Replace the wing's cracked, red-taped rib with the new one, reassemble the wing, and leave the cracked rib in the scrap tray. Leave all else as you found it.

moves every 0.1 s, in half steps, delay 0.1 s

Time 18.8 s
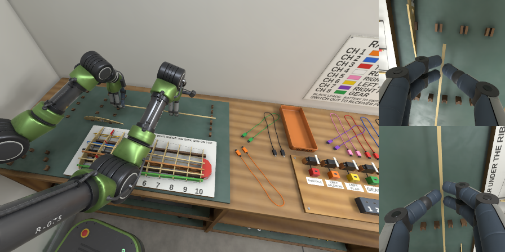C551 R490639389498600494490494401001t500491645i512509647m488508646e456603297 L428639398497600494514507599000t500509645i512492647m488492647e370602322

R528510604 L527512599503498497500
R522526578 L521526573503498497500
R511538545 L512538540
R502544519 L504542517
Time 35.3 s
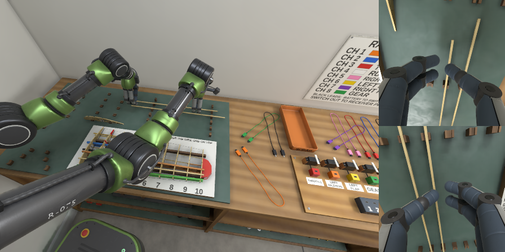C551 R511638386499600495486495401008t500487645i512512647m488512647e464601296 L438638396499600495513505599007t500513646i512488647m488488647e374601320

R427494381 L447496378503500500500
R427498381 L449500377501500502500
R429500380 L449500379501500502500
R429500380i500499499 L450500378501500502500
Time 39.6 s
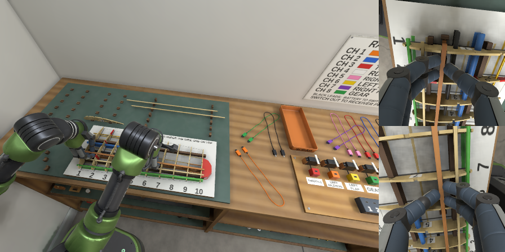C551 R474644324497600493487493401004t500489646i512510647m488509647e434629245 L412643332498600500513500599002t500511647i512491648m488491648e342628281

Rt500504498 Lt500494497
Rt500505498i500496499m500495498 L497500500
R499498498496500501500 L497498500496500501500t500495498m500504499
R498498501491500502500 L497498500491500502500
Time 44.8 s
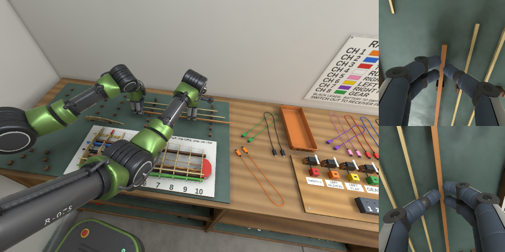C551 R509650385498599489486488402003t500489645i512509646m488509647e464599298 L446650393499600496513504599002t500510646i512491647m488491647e379596320

R497502497
R497502497 L496502498
hold
hold
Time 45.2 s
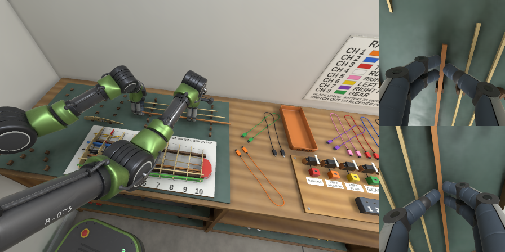C551 R509650385498599489486489402003t500489646i512509646m488509647e464599298 L446651393499600496513504599002t500510646i512491647m488491647e379596320

hold
Rt500503499i500497499m500497499 Lt500497499i500503499
Rt500501500i500499500m500499500 Lt500499500i500501500m500501500
Rt500499500i500501500m500501500 Lt500501500i500499500m500499500
Rt500498500i500502500m500502500 Lt500502500i500498500m500498500
Rt500497500i500503500m500503500 Lt500503500i500497500m500496500
Lm500497500
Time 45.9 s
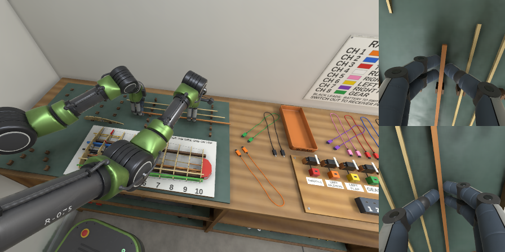C551 R509650385498599489486488402006t500487646i512511646m488511647e464599298 L446651393499600496513504599006t500512646i512489647m488489647e379596320

Rt500499500i500501500m500502500 Li500498500
hold
L499496498
R497492500 L499490498i500500499m500500499
R497484500i500501500 L499484498
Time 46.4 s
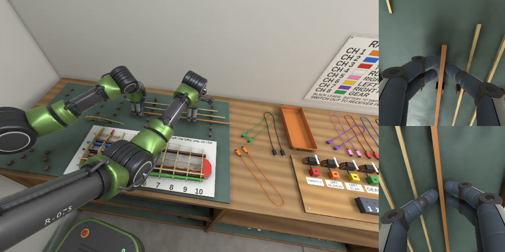C551 R509650385498599489486488402009t500486646i512512647m488513647e464599298 L446651393499600496513504599010t500514646i512487647m488487647e380596320

R497474500 L496474498
R496464498 L496464498
R497448497 L496450498
R495438491 L494438492
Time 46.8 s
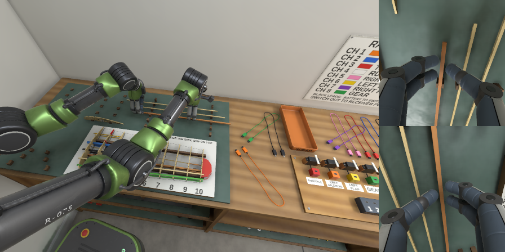C551 R509645385498599489486488402010t500486646i512513647m488513647e464598299 L446645393499600496513504599009t500514646i512488646m488487646e380596321

R487444462503500500500 L480444462
R475460428 L462460428
R465478400506498501500 L447480399
R459488386 L438488385503500500500
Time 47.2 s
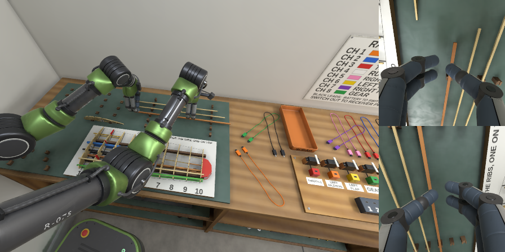C551 R506638376498600491487491401010t500486646i512513647m488513647e462605292 L442638384499600496513504599009t500514646i512488646m488487646e375603315

R459496379506498501500 L437496381
R459498379 L437500381
R459500379503500500500 L437500381501498502500
R460500381503500500500 L437500381
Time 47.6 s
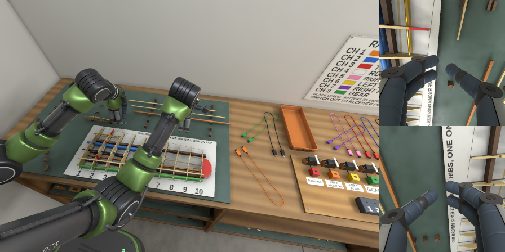C551 R499637356498600494487494401010t500486646i512513647m488513647e455617277 L432638365499600498513502599009t500514646i512488646m488487646e365616302

R460500381506500501500 L437500381501498502500
R459500379506498501500 L436500380
R460498381506498501500 L437500381501498502500
R461498385 L438500385
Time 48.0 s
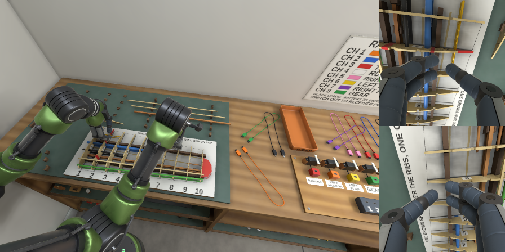C551 R492637337498600498488498401010t500486646i512513647m488513647e447625260 L421637345499600499512501599009t500514646i512488646m488487646e354623290

R464498398503500500500 L445500398
R468500413503500500500 L452502413
R475504431 L462502431501500502500
R480506447 L470504447
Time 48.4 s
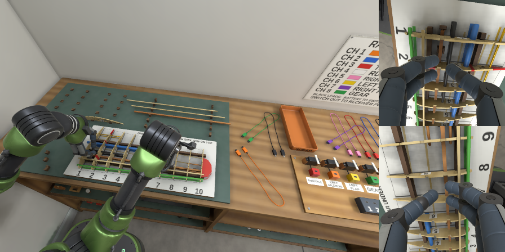C551 R487638321498600500488500401010t500486646i512513647m488513647e439628248 L413638330499600500511500599009t500514646i512488646m488487646e345627282

R487512464 L481508464
R491516479500498500500 L489510480
R497514490 L494508489
hold
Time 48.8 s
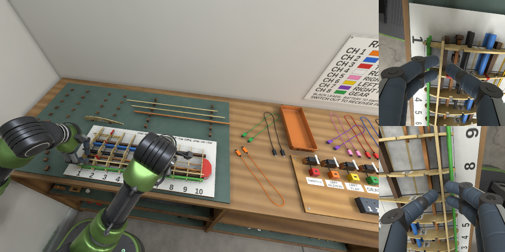C551 R485640317498600500489500401010t500486646i512513647m488513647e435629244 L411639325498600500511500599009t500514646i512488646m488487646e341628280

R499502498
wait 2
R497506500 L497506500
R497514500 L497514500
R497518500 L499518498500498500500
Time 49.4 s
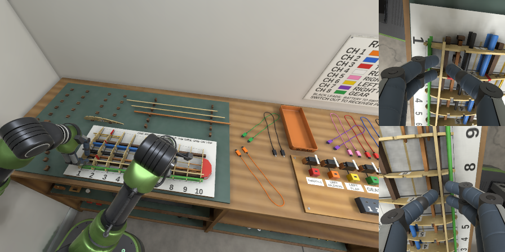C551 R485641317498600500489500401010t500486646i512513647m488513647e435629243 L410640325498600500511500599009t500514646i512488646m488487646e341628279

R499516498 L499518498
R499514498 L499514498
R499510498 L499512498
hold
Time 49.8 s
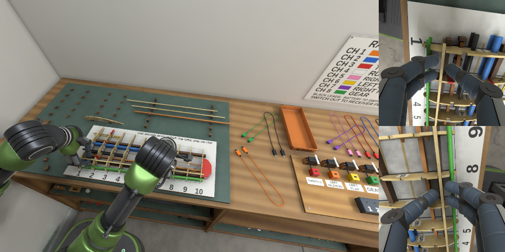C551 R485644317498600500489500401010t500486646i512513647m488513647e434629242 L411643325498600500511500599009t500514646i512488646m488487646e339628279

hold
hold
hold
Rt500506500i500495500m500494500 Lt500494499i500504500m500504500
hold
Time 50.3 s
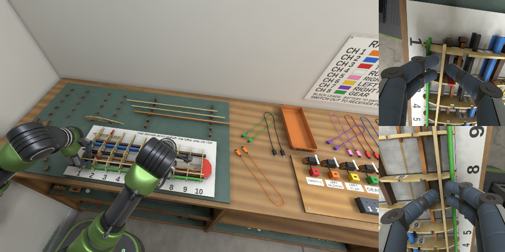C551 R485644317498600500489500401008t500487646i512512647m488512647e434629242 L411643325498600500511500599008t500513646i512488646m488487646e339628279

Rt500506500i500495500m500494500 Lt500494499i500505500m500504500
Rt500501499i500495500m500497499 Lt500495500i500505500m500505500
Rt500503498i500498499m500497498 Lt500501500i500500499m500505500
R499500498t500506497i500497498m500494497 Lt500498499i500502499m500501499
Rm500495498 L497500500t500495497i500503498m500502498
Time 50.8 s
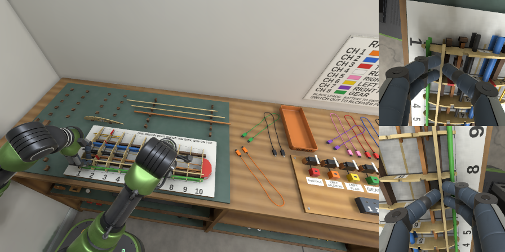C551 R485644317498600500489500401001t500490646i512508647m488508647e434629242 L411643325498600500511500599001t500510646i512491647m488491647e339628279

hold
R497498500497500500500 L497500500497500500500m500503499
R497498500491500502500 L497498500490500500500i500504499
R497496500488500502500 L497496500487500500500t500496499
